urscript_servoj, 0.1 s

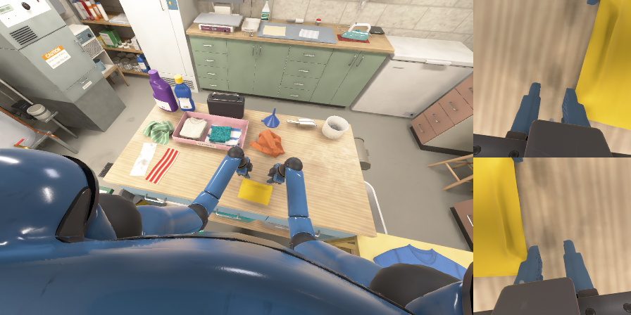R joints -8 7 88 16 -88 -81, 500 -92 30, 9 30 -95, 100 -1 10, 30. L joints -16 10 84 15 -85 -76, 505 36 29, 9 -30 -95, -99 1 -10, 30. Torso joints 839. Base. Camera 98 14 850, 52 11 -85, 21 -98 0
servoj([-0.1430, 0.1294, 1.5385, 0.2832, -1.5276, -1.4224]) # right
rq_move(174) # right
servoj([-0.2741, 0.1764, 1.4746, 0.2646, -1.4777, -1.3263]) # left
rq_move(174) # left
set_torso([0.839])
set_base([0.000, 0.000, 0.0000])

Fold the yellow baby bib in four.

servoj([-0.1407, 0.1399, 1.5774, 0.2836, -1.5769, -1.4102]) # right
servoj([-0.2708, 0.1843, 1.5162, 0.2642, -1.5266, -1.3156]) # left
set_base([0.000, 0.000, 0.0003])
